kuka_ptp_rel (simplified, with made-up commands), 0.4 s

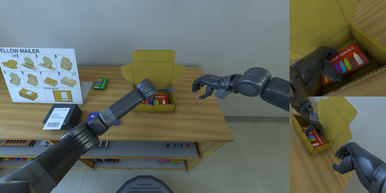R joints 74 71 -79 115 68 -42 20, 485 -258 138, 15 9 -98, 86 49 17, 26, tips 15 26 124, 21 67 125, 4 68 126, -12 68 121, -28 70 109. L joints 47 4 -54 82 12 -81 54, 542 -43 18, 0 -7 -100, -100 3 0, 84, tips 15 1 125, 21 -98 126, 4 -98 125, -12 -98 122, -27 -94 108. Torso joints 303. Base. Head 0 47. Camera 88 -3 571, 66 0 -75, 0 -100 0

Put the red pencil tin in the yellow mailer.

R: GRIP(26.1)
L: GRIP(89.1)
L: SET_thumb({thumb_x 0.6, thumb_y 27.7, thumb_z -0.3})
L: SET_index({index_x 0.2, index_y -16.3, index_z -2.0})
L: SET_middle({middle_x 0.0, middle_y -11.5, middle_z -0.1})
L: SET_ring({ring_x 0.0, ring_y -7.8, ring_z -0.5})
L: SET_little({little_x 0.1, little_y -2.2, little_z -0.8})
